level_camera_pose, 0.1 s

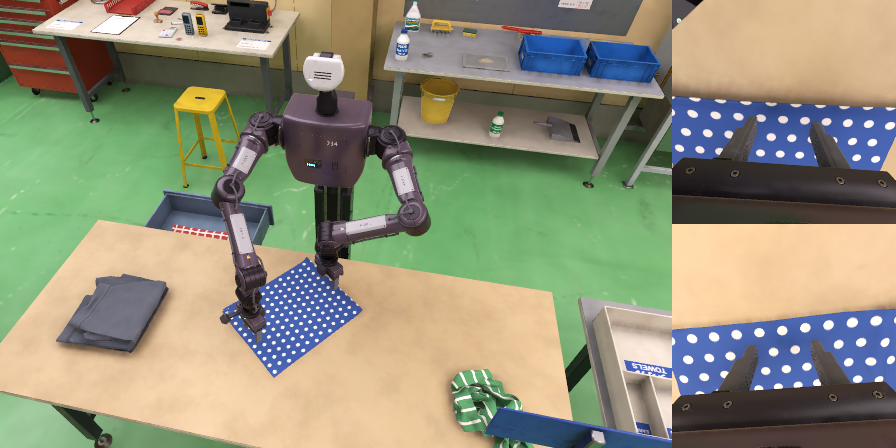R -270 1377 816, -5 100 -4, -64 0 77, 61. L -11 1375 1034, 1 100 0, 65 -1 -76, 61. Base. Camera 2217, 1 72 70, 100 -1 0
R433844454495600496436500577061 L497844509501600500565499424061 B500500500

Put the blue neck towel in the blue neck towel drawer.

R433848454495600496436500577061 L498847509500600500564499423061
